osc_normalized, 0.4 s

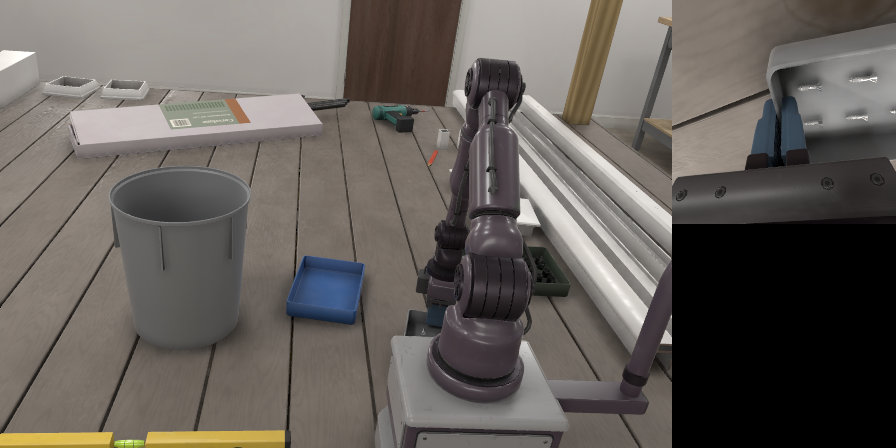R 304 -25 47, 1 0 -100, -97 23 -1, 2. Camera -650 254 723, 89 -7 -45, -4 -100 8

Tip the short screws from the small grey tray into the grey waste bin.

[-0.034, 0.083, 0.476, 0.002, 0.001, -0.286, 1.00]
